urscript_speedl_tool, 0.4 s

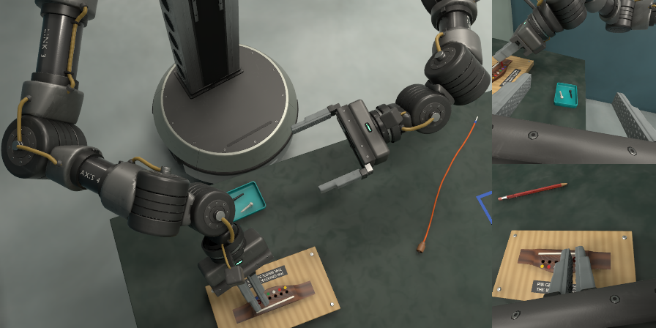R 24 807 53, 41 68 -60, -83 0 -56, 6. L 118 733 292, -91 21 -35, -36 0 93, 110. Camera 868, 0 94 35, 100 0 0

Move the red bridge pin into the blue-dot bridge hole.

speedl(in_tool([-0.023, 0.000, 0.020, 0.00, 0.00, 0.00]), a=5) # right
rq_move(255) # right
speedl(in_tool([0.000, 0.000, 0.000, 0.00, 0.00, 0.00]), a=5) # left
rq_move(0) # left
